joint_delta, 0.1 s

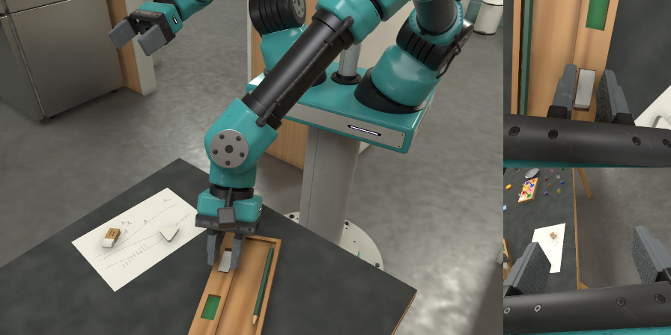R joints -7 11 145 25 -54 156, 491 -301 247, 94 -13 -32, -17 -98 -11, 94. L joints -12 56 85 112 -35 82, 715 67 34, 47 16 -87, 31 -95 0, 26. Camera 1061 321 549, -68 -40 -61, -51 86 0

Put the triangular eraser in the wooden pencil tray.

L493489504495499499500
